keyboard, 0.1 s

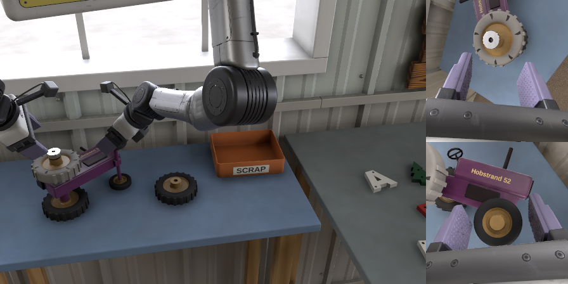R -254 603 937, -67 72 19, 28 0 96, 76. L -383 510 789, 20 84 50, 40 39 -83, 61. Base. Camera 749, 0 55 84, 100 0 0

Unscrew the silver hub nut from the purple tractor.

L> d1 f4 w4 k3 e2 j2 x3
